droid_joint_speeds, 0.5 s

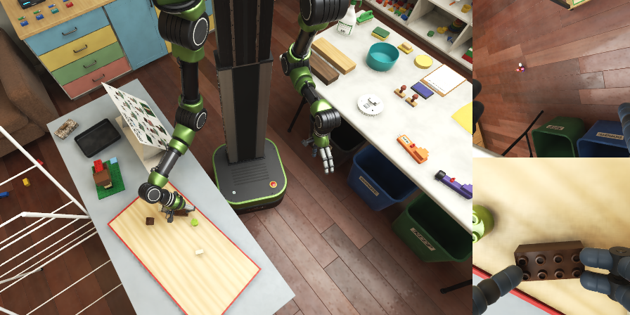R joints 40 6 74 37 -98 64, 409 -409 810, 0 2 -100, -26 -97 -2, 48, tips 0 -33 129, 12 32 131, -12 32 131. L joints 3 -24 126 0 -109 0, 370 236 953, 55 3 -84, -83 -5 -55, 126, tips 0 75 145, 12 -74 147, -12 -73 147. Torso joints 759. Base. Camera 886 -203 2107, -47 7 -88, 20 98 -3

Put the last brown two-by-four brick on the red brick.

[0.00, -0.01, 0.04, 0.00, -0.02, 0.02, 0.77, 0.000, 0.052, -0.027, 0.000, -0.040, -0.015, 0.000, -0.040, -0.014, 0.00, 0.00, 0.00, 0.00, 0.00, 0.00, 0.00, 0.000, 0.000, 0.000, 0.000, 0.000, 0.000, 0.000, 0.000, 0.000, 0.000, 0.000, 0.000, 0.000]
